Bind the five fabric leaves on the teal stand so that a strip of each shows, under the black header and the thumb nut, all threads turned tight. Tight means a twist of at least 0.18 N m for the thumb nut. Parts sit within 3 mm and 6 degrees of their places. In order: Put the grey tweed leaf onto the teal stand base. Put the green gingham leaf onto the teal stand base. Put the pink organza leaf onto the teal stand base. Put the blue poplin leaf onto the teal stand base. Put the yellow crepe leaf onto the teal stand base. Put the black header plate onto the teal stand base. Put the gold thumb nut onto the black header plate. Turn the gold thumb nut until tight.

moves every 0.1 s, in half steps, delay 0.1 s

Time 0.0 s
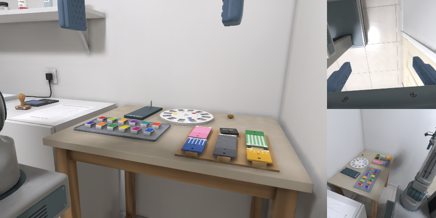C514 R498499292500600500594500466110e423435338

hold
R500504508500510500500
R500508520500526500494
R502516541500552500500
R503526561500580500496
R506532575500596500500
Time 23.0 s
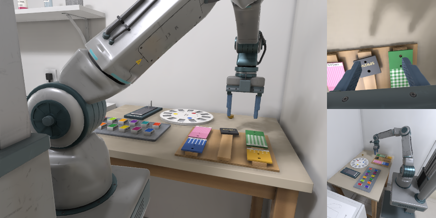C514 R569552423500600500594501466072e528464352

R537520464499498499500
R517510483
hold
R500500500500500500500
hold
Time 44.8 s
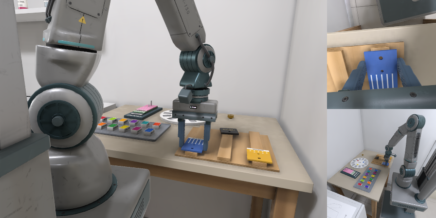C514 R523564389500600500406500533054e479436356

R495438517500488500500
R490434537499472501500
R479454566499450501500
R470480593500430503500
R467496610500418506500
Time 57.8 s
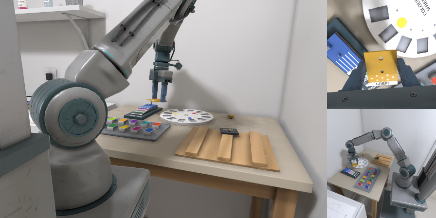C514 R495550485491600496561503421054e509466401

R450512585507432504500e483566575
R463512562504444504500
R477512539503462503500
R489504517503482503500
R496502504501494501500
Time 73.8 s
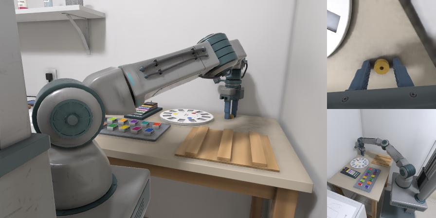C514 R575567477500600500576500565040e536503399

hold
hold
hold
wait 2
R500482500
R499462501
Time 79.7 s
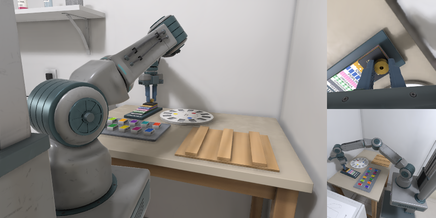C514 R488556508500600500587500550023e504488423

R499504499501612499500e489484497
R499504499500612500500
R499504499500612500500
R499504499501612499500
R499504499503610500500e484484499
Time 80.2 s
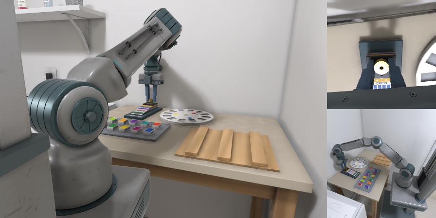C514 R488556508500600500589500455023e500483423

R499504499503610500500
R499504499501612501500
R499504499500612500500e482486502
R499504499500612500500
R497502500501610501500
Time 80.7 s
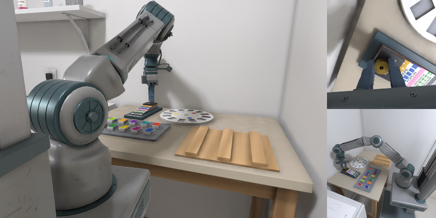C514 R488556508500600500511500401023e495479422

R497502500500606500500
R497502500501584499500e486492500
R497502500501554499513
R499502501501526501500
R499502501500510500500
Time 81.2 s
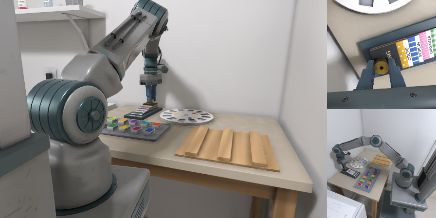C514 R488556508500600500437500423024e491477423

hold
R500500500500496500500
R500500500500476500500
R501500499500450500500
R500500500500422500500
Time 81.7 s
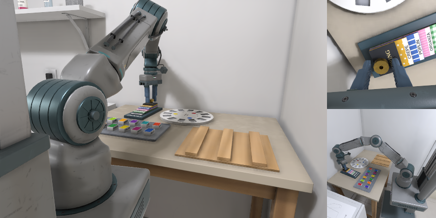C514 R487557508500600500435500424036e491477423

R501500499500402500500
R501500499499392501500e525516497
R499500499499390501500
R500502500499392501500
R499500501499390499500e520518502
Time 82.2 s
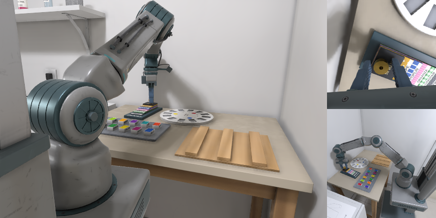C514 R488557508500600500519500402036e496480422

R500500500499390499500
R500500500500390500500
R501502499499390501500
R500500500499390501500e520520500
R500500500499392501500
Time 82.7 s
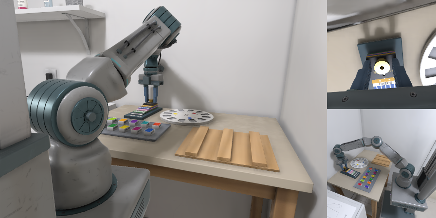C514 R487557508500600500592500462036e500483422

R500500500499392499500
R499500501499390499500e516520501
R500500500500390500500
R503500500499390501500
R499500499500390500500e514520502
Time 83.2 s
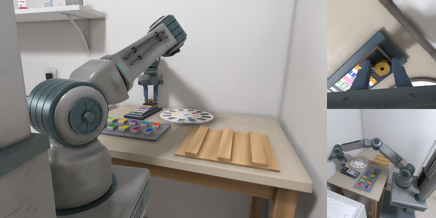C514 R488557508500600500583500556036e505488422

R497502500500390500500
R501502499500396500500
R500498500499418499500
R500500500499446499500
R499500501499474501500
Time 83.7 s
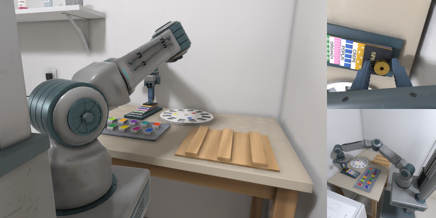C514 R488557508500600500506500600036e508492423

hold
hold
R500500500501500499476
hold
R500500500500500500500
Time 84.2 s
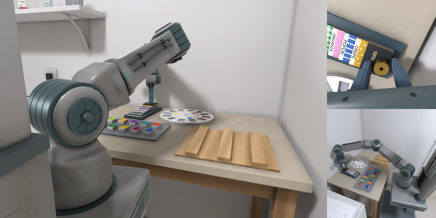C514 R487557508500600500494500600024e508493423

hold
hold
hold
R500500500500524500500e501502499
R500500500500552500500
R500500500500580500500
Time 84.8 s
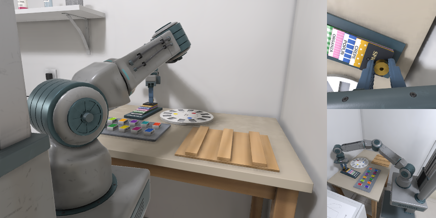C514 R487557508500600500500500600023e508493423

R500500500501598499500e491486497
R500500500501606499500
R501500499501610499500
R501500499501610499500
R501500499501610499500e489482497
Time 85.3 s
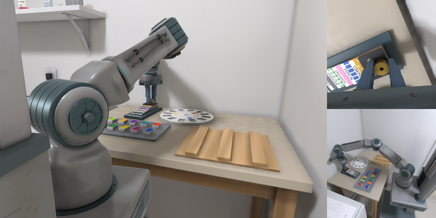C514 R487557508500600500576500566023e505489423

R500500497501610499500
R499500499501610499500
R499498499501610499500e484484499
R499498499500610500500
R499498499500610500500
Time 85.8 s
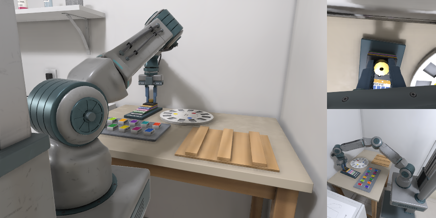C514 R488557508500600500596500473023e501485422

R499498499501610499500
R499498499501608499500e483484500
R499498499501608499500
R499498499503610500500
R497498500503610500500
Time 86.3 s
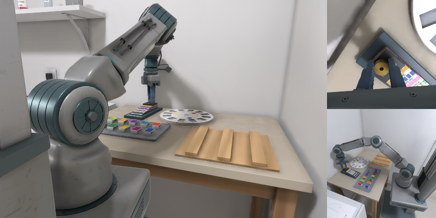C514 R488557508500600500530500405023e496481423

R497498500503610500500e480486500
R497498500501606499500
R497498500500582500500
R497498500503552500513
R497498500503526500500
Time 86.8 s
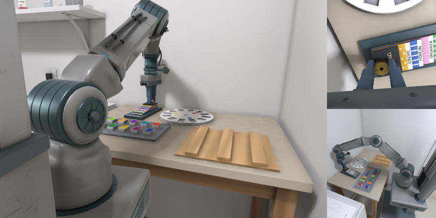C514 R488557508500600499443499418023e491477423

R500498500
hold
R500500500500496500500
R501500499500476500500
R503500500499450499500
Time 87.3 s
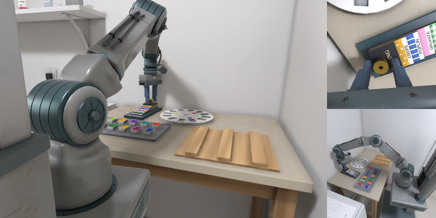C514 R487557508500600500434500425036e490476423

R503500500497422500500e521514501
R500500500499402501500
R501502499499394501500
R500500500500390500500e521516498
R497500500500390500500
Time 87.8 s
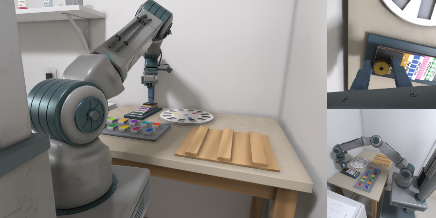C514 R488557508500600500498500400036e495479422

R500500500500390500500
R497500500499390499500e521518501
R500500500497390500500
R503502500497390500500
R500500500499390501500
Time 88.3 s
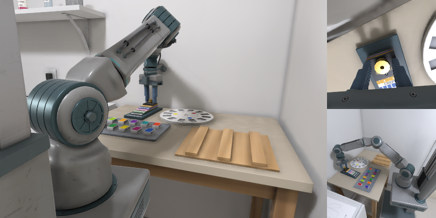C514 R487557508500600500583500444036e500483422

R499500499500392500500e520518500
R500500500500392500500
R500500500500390500500
R500500500497390500500
R500500500497390500500e514522502
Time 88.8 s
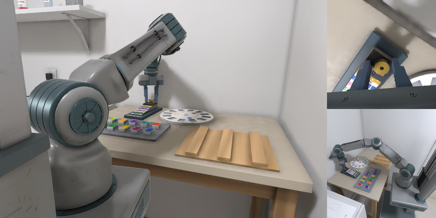C514 R487557508500600500592500539036e504487422

R499502501500390500500
R500502500500390500500
R500500500500396500500e510516501
R500500500499418501500
R501500499500446500500
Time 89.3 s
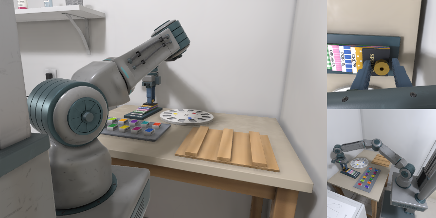C514 R487557508500600500519500598036e507492423

R499498499500474500500
hold
hold
R500502500500500500476
hold
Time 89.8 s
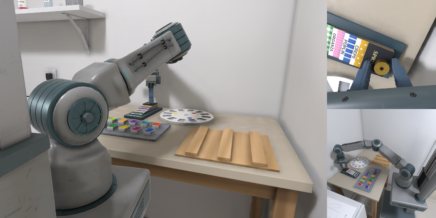C514 R487557508500600500494500600036e508493423

hold
hold
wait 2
R500500500500524500500
R500500500500552500500e497498500
R500500500500580500500
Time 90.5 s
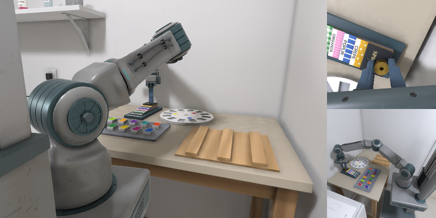C514 R487557508500600500500500600023e508492423

R500500500500598500500
R500500500501606499500e490484499
R500500500501608499500
R500500500501610499500
R500500500501610499500
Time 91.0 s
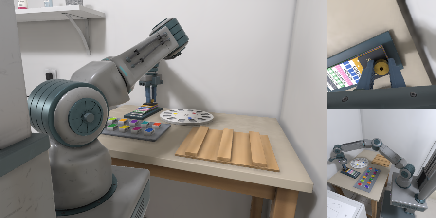C514 R487557508500600500575500566023e505489423

R499500499501610499500e489482497
R499500499501610499500
R499500499501610499500
R499500499501610499500
R499500499500610500500e484486499
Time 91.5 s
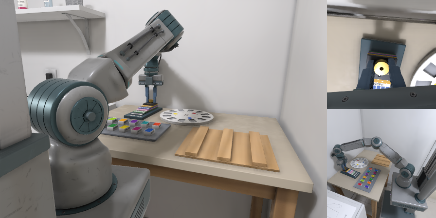C514 R488557508500600500596500473023e501484422

R499500499500610500500
R499500499501610499500
R499500499501610499500e482484499
R499500499501610499500
R497498500503608500500
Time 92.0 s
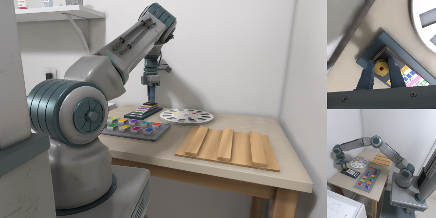C514 R488557508500600500530500404023e496480423

R497498500503608500500
R497498500503604500500e482488502
R497498500501582499500
R497498500501554499513
R497498500500528500500
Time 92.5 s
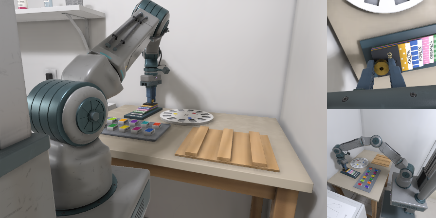C514 R488557508500600500443500418023e491477423

hold
hold
R501500501501494499500
R503500500501476499500
R503500500500450500500
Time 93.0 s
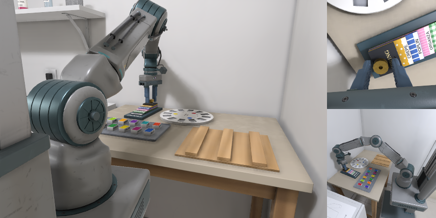C514 R487557508500600500434500425036e490477423

R501500499499422501500
R500500500499402501500e527514498
R500500500499394501500
R500502500500390500500
R497502500500390500500e520516500
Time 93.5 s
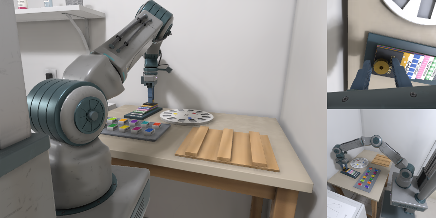C514 R488557508500600500498500400036e495479423

R499500499500390500500
R501500501497390500500
R500500500499390499500e520520502
R499500501500390500500
R501500499499390501500
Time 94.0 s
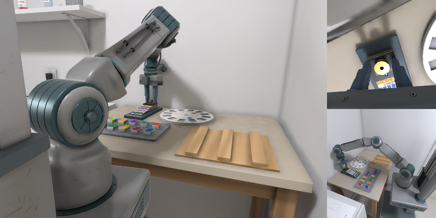C514 R487557508500600500583500444036e500483422

R500500500497390500500
R500500500499390499500e516518501
R500500500500392500500
R501500499499392501500
R499500499499390501500e514520502
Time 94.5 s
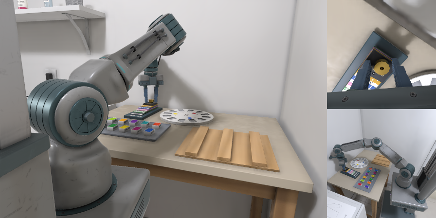C514 R488557508500600500592500539036e504488422

R497500500500390500500
R500502500500390500500
R500500500499394499500e511518503
R500500500499418499500
R500500500500448500500
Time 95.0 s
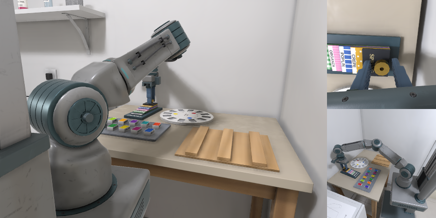C514 R487557508500600500519500598036e508492423

R500500500500474500500
hold
hold
R500500500500500500476
hold
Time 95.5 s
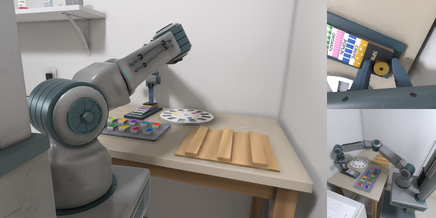C514 R487557508500600500494500600036e508493423

hold
R500500500
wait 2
R500500500500524500500
R500500500500552500500
R500500500500580500500e493492499
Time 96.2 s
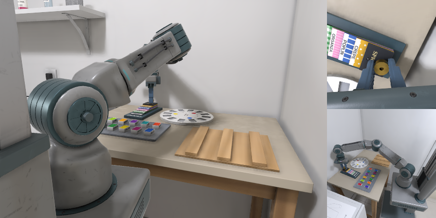C514 R487557508500600500500500600023e508493423

R500500500501598501500
R500500500503608500500
R500500500501610499500e489482497
R500500500501610499500
R500500500501610499500
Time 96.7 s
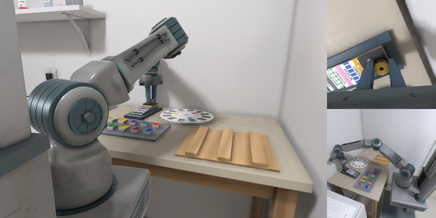C514 R487557508500600500576500565023e505489423

R499500499501610499500e487482499
R499500499501610499500
R499500499501610499500
R499498499501608499500e484484499
R499498499500608500500
